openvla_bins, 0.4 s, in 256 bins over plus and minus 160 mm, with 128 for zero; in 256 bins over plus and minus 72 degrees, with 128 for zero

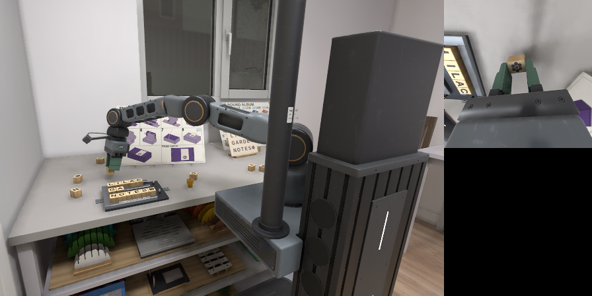R -424 70 946, -19 97 11, -65 -21 73, 28. Base. Camera 1119, 3 -97 -26

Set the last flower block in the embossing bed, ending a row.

157 112 112 128 133 130 63 128 128 128
